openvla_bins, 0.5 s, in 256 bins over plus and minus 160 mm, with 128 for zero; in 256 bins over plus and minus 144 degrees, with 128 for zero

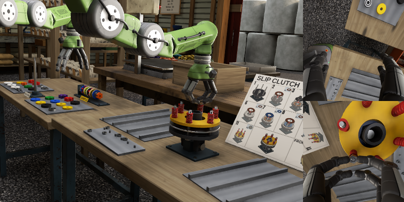R 173 9 1241, -6 97 22, -92 3 -39, 13, tips 18 -15 130, 18 15 131, -18 10 129, -18 -10 129. L -369 -155 1572, -6 97 22, 56 -15 81, 126, tips 19 74 147, 18 -74 147, -18 -74 146, -18 74 147. Base. Camera 1250, 6 -97 -22

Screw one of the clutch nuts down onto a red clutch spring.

142 130 126 125 179 140 21 128 128 128 128 129 128 128 129 128 128 127 128 128 128 128 128 128 128 255 128 128 128 128 128 128 128 128 128 128 128 128 128 128 128
